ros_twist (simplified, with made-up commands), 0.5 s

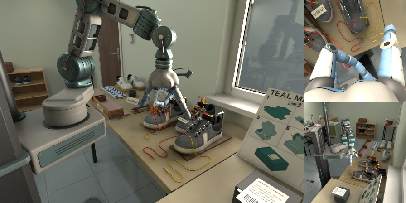R 300 -261 192, -1 0 -100, -100 4 1, 0, tips 0 -7 127, 107 0 152, 0 8 128, -102 0 154. Base. Camera -229 -583 456, 77 54 -35, 58 -82 0

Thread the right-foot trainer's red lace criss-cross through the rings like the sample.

twist: {linear: {x: 0.175, y: 0.089, z: -0.021}, angular: {x: 0.00, y: 0.00, z: 1.99}}
gripper: {position: 0.000}
thumb: {thumb_x: 0.000, thumb_y: 0.007, thumb_z: -0.008}
index: {index_x: 0.000, index_y: 0.000, index_z: 0.000}
middle: {middle_x: 0.000, middle_y: -0.013, middle_z: -0.013}
ring: {ring_x: 0.000, ring_y: 0.000, ring_z: 0.000}
cmd_vel: {linear: {x: 0.000, y: 0.000}, angular: {z: 0.000}}
